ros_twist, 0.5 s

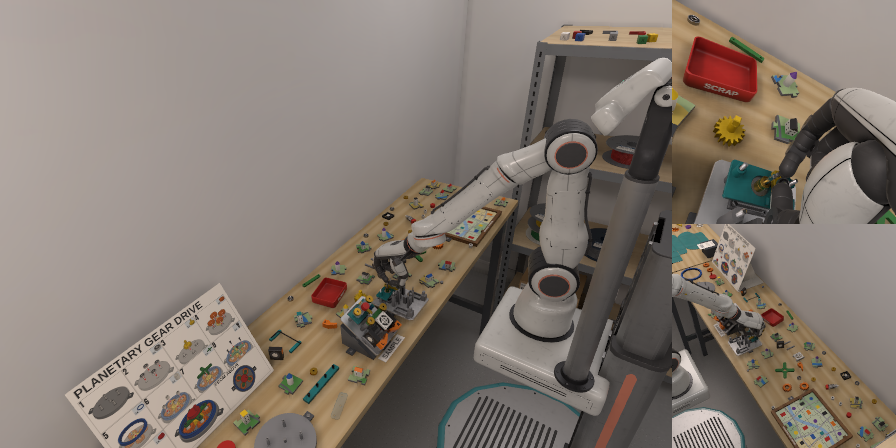R 513 88 58, 0 1 -100, 97 -25 0, 1, tips 24 50 155, 26 81 157, 9 64 91, -15 60 82, -31 59 74. Base. Camera -60 1024 1004, 54 -65 -54, -80 -60 -8

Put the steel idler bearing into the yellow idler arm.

twist: {linear: {x: 0.000, y: 0.000, z: -0.004}, angular: {x: 0.00, y: 0.00, z: 0.00}}
gripper: {position: 0.000}
thumb: {thumb_x: 0.001, thumb_y: 0.000, thumb_z: -0.002}
index: {index_x: 0.000, index_y: 0.000, index_z: 0.000}
middle: {middle_x: 0.000, middle_y: 0.000, middle_z: 0.000}
ring: {ring_x: 0.000, ring_y: 0.000, ring_z: 0.000}
little: {little_x: 0.000, little_y: 0.000, little_z: 0.000}
cmd_vel: {linear: {x: 0.000, y: 0.000}, angular: {z: 0.000}}
